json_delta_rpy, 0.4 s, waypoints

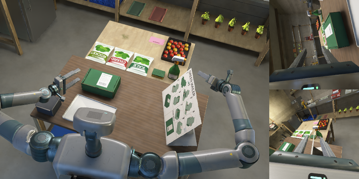R 717 -501 340, 77 42 -48, 14 -85 -51, 55. L 657 260 223, 86 -50 -14, -12 7 -99, 69. Base. Camera -429 -182 1529, 62 4 -78, 16 -99 7

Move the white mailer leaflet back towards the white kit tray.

{"right": {"position": {"x": 1.5, "y": 7.3, "z": 1.9}, "rotation": {"roll": -0.4, "pitch": 0.1, "yaw": -0.1}}, "left": {"position": {"x": 0.9, "y": 6.6, "z": -2.2}, "rotation": {"roll": -0.3, "pitch": 0.0, "yaw": -0.1}}, "base": {"forward": 0.2, "left": 0.9, "turn_left": -0.2}}
